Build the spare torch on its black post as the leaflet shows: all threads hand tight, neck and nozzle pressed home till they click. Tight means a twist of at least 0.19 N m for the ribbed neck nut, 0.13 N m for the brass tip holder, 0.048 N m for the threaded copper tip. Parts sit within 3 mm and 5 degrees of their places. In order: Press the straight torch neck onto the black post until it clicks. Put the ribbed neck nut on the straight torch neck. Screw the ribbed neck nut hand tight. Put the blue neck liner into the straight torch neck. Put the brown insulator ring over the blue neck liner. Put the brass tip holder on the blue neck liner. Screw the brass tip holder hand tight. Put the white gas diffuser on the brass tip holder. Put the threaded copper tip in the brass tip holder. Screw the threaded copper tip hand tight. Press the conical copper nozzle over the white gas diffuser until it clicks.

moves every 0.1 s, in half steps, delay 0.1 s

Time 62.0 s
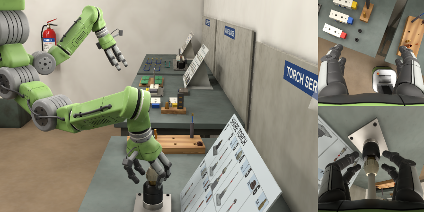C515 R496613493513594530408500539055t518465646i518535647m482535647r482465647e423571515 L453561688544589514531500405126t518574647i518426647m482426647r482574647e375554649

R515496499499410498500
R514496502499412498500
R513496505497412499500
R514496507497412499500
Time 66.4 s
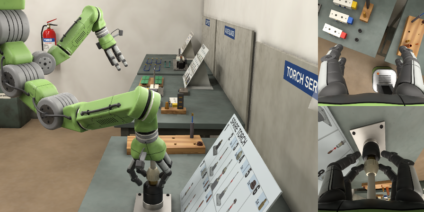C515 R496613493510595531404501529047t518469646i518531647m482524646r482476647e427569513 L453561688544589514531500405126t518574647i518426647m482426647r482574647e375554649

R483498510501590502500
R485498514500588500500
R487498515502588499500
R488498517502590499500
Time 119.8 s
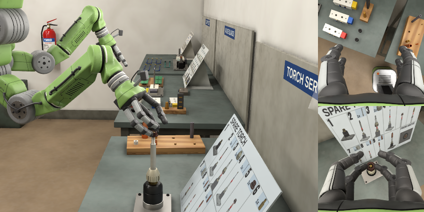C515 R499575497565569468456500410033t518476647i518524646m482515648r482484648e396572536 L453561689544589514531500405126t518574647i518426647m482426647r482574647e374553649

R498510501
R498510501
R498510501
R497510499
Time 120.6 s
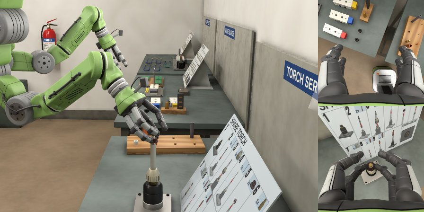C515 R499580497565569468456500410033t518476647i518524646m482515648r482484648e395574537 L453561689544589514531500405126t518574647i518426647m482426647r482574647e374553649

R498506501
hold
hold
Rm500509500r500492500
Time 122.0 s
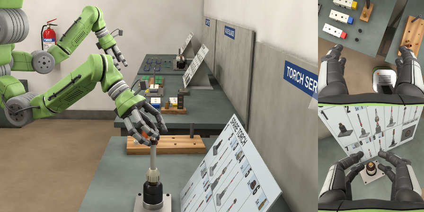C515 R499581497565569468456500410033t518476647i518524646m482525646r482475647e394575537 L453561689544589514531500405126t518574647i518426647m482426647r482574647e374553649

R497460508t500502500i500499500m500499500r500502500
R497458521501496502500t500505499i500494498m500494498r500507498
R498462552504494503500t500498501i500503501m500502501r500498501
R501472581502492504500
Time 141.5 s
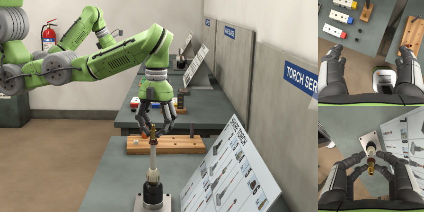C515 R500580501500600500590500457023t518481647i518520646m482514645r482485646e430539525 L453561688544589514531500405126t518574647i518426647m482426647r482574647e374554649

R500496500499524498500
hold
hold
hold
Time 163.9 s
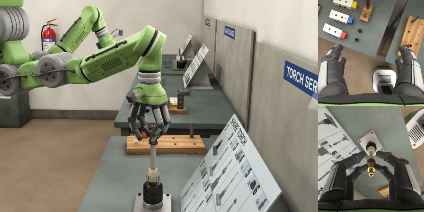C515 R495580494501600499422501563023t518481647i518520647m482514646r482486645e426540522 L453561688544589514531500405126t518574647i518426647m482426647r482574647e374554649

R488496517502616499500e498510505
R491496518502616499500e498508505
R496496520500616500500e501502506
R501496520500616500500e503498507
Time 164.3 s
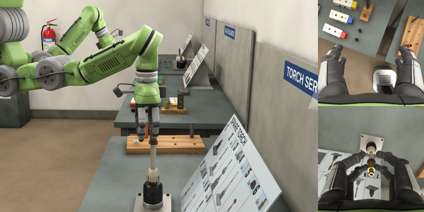C515 R493580497500600500493500600023t518481647i518520647m482514646r482486645e425542524 L453561688544589514531500405126t518574647i518426647m482426647r482574647e374554649

R502496519502616499500e505498506
R506496517502616499500e506496504
R510496515500616500500e511494504
R512496512500616500500e512494503
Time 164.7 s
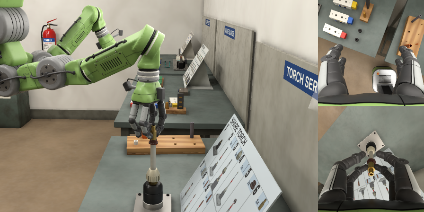C515 R494580501500600500568500573023t518481647i518520647m482514646r482486645e425542525 L453561688544589514531500405126t518574647i518426647m482426647r482574647e374554649

R513496509499616498500e512494503
R513496505499616498500e511490499 Le500502500
R514496502499616498500
R514496498499610498500
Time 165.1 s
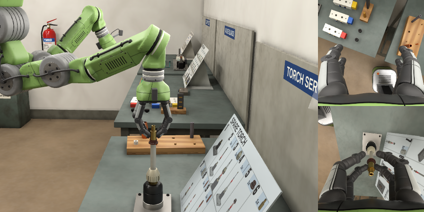C515 R498580502500600500600500500023t518481647i518520647m482514646r482486645e427541526 L453561688544589514531500405126t518574647i518426647m482426647r482574647e374553649

R512496497499598498500
R507496497499572498500
R503496496499546498500
R499494498500522500500
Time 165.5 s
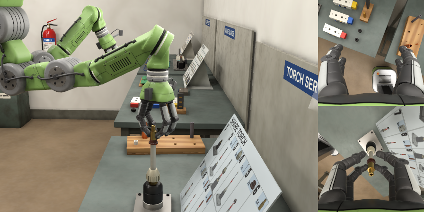C515 R500580501500600500582500443023t518481647i518520647m482514646r482486645e431544525 L453561688544589514531500405126t518574647i518426647m482426647r482574647e374554649

hold
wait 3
R496494502
R496492502
hold
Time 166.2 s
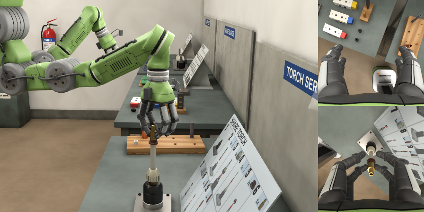C515 R500580501500600500578500438023t518481647i518520647m482514646r482486645e432544524 L453561688544589514531500405126t518574647i518426647m482426647r482574647e374554649

hold
Rm500488495r500512495
R496494502499496498500m500496499r500504499
R495494503499482498500i500501500m500501500r500499500
R491494504500460500500t500498500i500502500r500499500
R487496506498430501500t500497500i500503500m500502500r500499500
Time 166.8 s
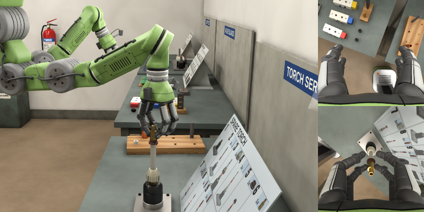C515 R500580501501600500581499442023t518481647i518520647m482515646r482485646e431544524 L453561688544589514531500405126t518574647i518426647m482426647r482574647e374553649

R483500506498404501500t500496500i500503500m500502500r500498500
R480500505501390502500t500498500m500503500r500497500
R480500501501384502500i500501500
R480498496500384500500m500502500r500497500
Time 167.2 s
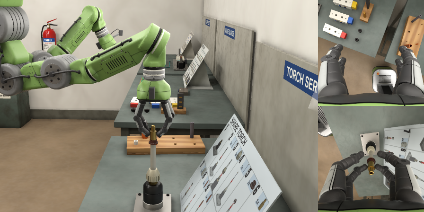C515 R498580502500600500600500499030t518477647i518523647m482517646r482483646e428541526 L453561688544589514531500405126t518574647i518426647m482426647r482574647e374554649

R480498492498384501500m500504500r500497500
R483498488498384501500r500497500e488488499
R486498489500384500500m500503500e494498496
R489500487501384502500r500498501e499502494
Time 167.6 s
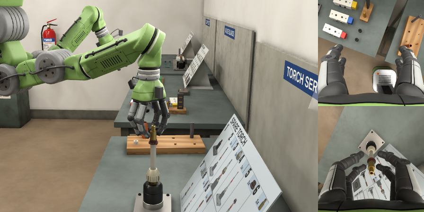C515 R494580500501600499569500573030t518477647i518523647m482521646r482479646e424538526 L453561688544589514531500405126t518574647i518426647m482426647r482574647e374554649

R492498484498384501500e501500493
R496498482498384501500e505498493
R499498483500384500500e507498492
R504498485500384500500e509494491
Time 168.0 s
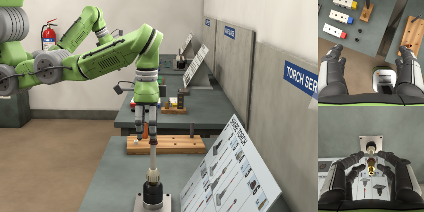C515 R493580497500600500494500600030t518477647i518523647m482522646r482477647e424538525 L453561688544589514531500405126t518574647i518426647m482426647r482574647e374554649

R507498486500384500500e512494492
R509498487500384500500e514494493
R511498490500384500500e514494493
R513498494499384498500e515494495
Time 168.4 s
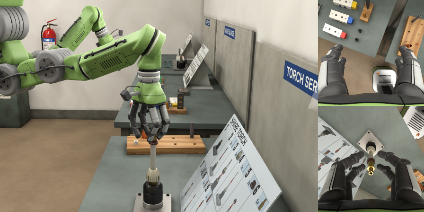C515 R495580494500600500423500564030t518477647i518523647m482522646r482477647e426537523 L453561688544589514531500405126t518574647i518426647m482426647r482574647e374554649

R514498498499384498500e516498497
R515498499499382498500e516496497
R515498504499384498500e515496499
R512496507499384498500e513498500
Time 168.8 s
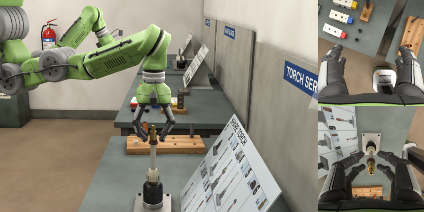C515 R498580493500600500401500487030t518477647i518523647m482522646r482477647e429536522 L453561688544589514531500405126t518574647i518426647m482426647r482574647e374554649

R511498510500386500500e512498503
R509496514500392500500e509498505
R507498514499404498500
R503498510499428498500
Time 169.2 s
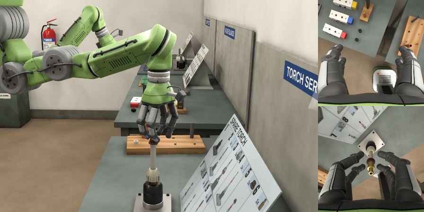C515 R501580495500600500440500420030t518477647i518523647m482522646r482477647e431535522 L453561688544589514531500405126t518574647i518426647m482426647r482574647e374553649

R499498507500452500500
R497496504500478500500
hold
R498498501
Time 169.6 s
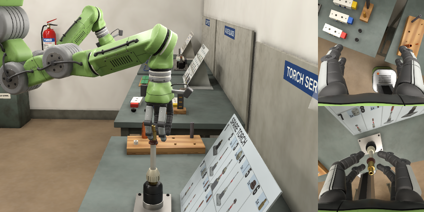C515 R502580496500600500475500403030t518477647i518523647m482522646r482477647e431533523 L453561688544589514531500405126t518574647i518426647m482426647r482574647e374553649

R498498501500500500500
hold
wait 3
R498500501
hold
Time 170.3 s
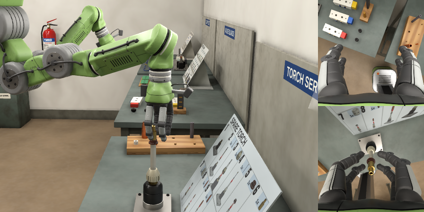C515 R502580496500600500475500403030t518477647i518523647m482522646r482477647e431533523 L453561688544589514531500405126t518574647i518426647m482426647r482574647e374553649

R498500501
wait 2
Rt500504500i500496500m500488499r500512499
Rm500485497r500515496
Rt500503500i500497500m500485496r500516496
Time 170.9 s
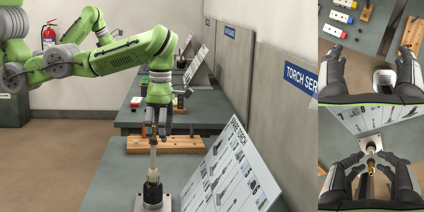C515 R502580496500600500475500403029t518478647i518523647m482521646r482479647e431533523 L453561688544589514531500405126t518574647i518426647m482426647r482574647e374553649

Rm500484494r500516494
Rm500483493r500517493
hold
hold
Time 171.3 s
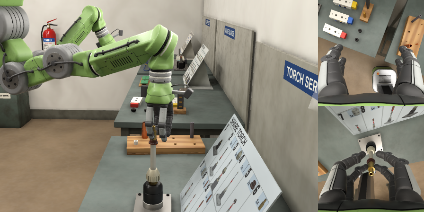C515 R502580496500600500475500403023t518481647i518520647m482514646r482486646e431533523 L453561688544589514531500405126t518574647i518426647m482426647r482574647e374553649

hold
hold
R496498500500518500500
R494498496499540498500
R491498491499572498500
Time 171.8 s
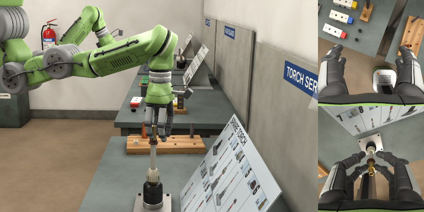C515 R502580496500600500467500406023t518481647i518520647m482514646r482486646e431534523 L453561688544589514531500405126t518574647i518426647m482426647r482574647e374553649

R488496488500598500500
R484498490500612500500
R482498491500614500500
R480498496500616500500e495514498
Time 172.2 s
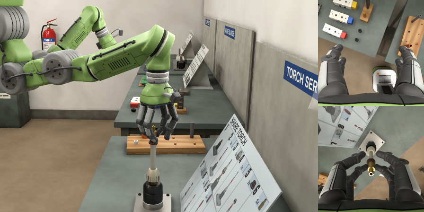C515 R500580494500600499415500448023t518481647i518520647m482514646r482486646e431538522 L453561688544589514531500405126t518574647i518426647m482426647r482574647e374553649

R479498499500616500500e491504500
R479498503500616500500e487498504 Le500502500
R480498505500616500500e485496505 Le503504501
R482498509500616500500e487500506
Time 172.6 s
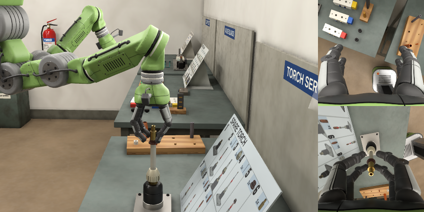C515 R496580493500600500404500527023t518481647i518520647m482514646r482486646e428540522 L453561688544589514531500405126t518574647i518426647m482426647r482574647e374553649

R484498512500616500500e490506507
R485498516500616500500e493508508
R488498517500616500500e495508507
R493498519502616499500e497506508
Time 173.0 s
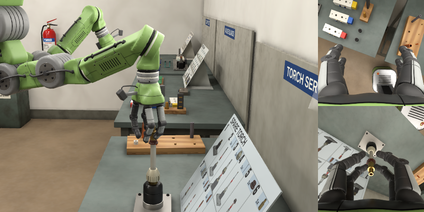C515 R494580495500600499454501589023t518481647i518520647m482514646r482486646e425541523 L453561688544589514531500405126t518574647i518426647m482426647r482574647e374554649

R496498520502616499500e499502507
R501498520500616500500e502502508
R502498519500616500500e505500506
R506498517500616500500e507498505
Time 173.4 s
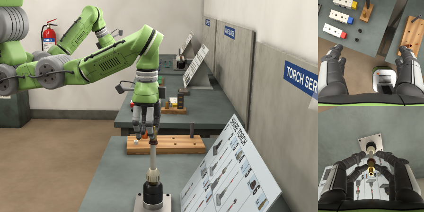C515 R493580499500600499533501594023t518481647i518520647m482514646r482486646e425542525 L453561688544589514531500405126t518574647i518426647m482426647r482574647e374554649

R509498514502618499500e508496503
R512498512502618499500e512494501
R513498509500616500500e513492500
R513498505500616500500e515492499
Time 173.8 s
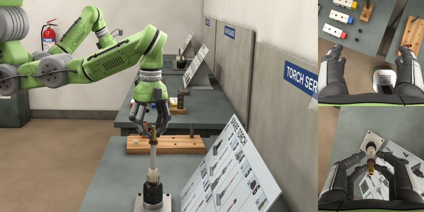C515 R496580502500600500592500540023t518481647i518520647m482514646r482486646e426541526 L453561688544589514531500405126t518574647i518426647m482426647r482574647e374554649

R514498502499616498500e516496497
R514498498499608498500e513498496
R512498497499598498500e512498497
R506498495499574498500e509498496
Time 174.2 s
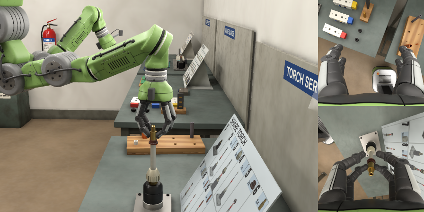C515 R499580502499600500593500464023t518481647i518520647m482514646r482486646e429540525 L453561688544589514531500405126t518574647i518426647m482426647r482574647e374554649

R503498496499548498500e505500497
R498498496499522498500
R496498495500508500500
R494498496
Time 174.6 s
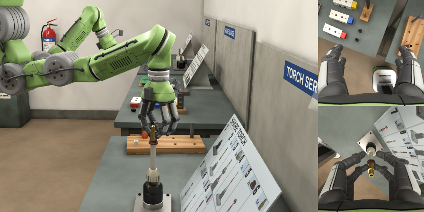C515 R501580502500600500579500438023t518481647i518520647m482514646r482487646e430539525 L453561689544589514531500405126t518574647i518426647m482426647r482574647e374554649

hold
Rm500488495r500511495
Rm500496499r500504499
R494498496499498498500i500501500m500501500r500499500
R492496497499484498500t500498500i500502500m500501500r500499500
R489492501500462500500t500497500i500503500m500501500r500498500
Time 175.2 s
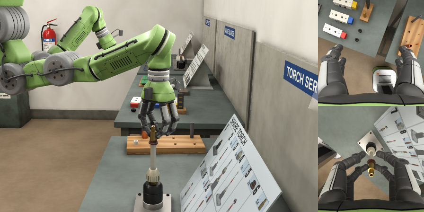C515 R501580502500600500579500438023t518481647i518520647m482515646r482486646e430539525 L453561689544589514531500405126t518574647i518426647m482426647r482574647e374554649

R486488502500432500500t500496500i500503500m500502500r500498500
R485482505500408500500m500502499r500498499
R482482504500402500500t500499500i500501500e490484503
R484482503501410502500m500504500r500496500e495492503
